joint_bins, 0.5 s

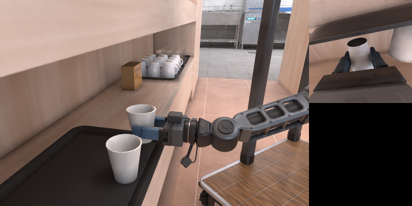R joints 43 -23 -21 96 53 28 -57, 696 -184 87, 70 -71 -1, 71 70 0, 58. Torso joints 166. Camera 959 324 370, -49 -80 -35, -85 52 -1

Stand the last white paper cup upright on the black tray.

118 138 133 104 118 141 147 152 128
